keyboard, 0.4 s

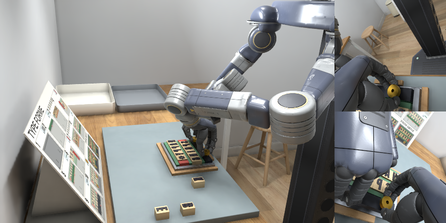R 111 453 971, -7 100 -1, -99 -7 -9, 17, tips 14 29 124, 23 62 125, 7 60 125, -10 43 56, -22 42 51. L 136 454 874, 6 100 4, -66 7 -75, 16, tips 15 -29 124, 24 -61 126, 6 -60 125, -10 -43 56, -22 -42 51. Base. Camera 518, 1 35 94, 100 -3 0

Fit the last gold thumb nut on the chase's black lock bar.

R> d1 w1 e2 x15 L> d2 r1 w1 e38 x15
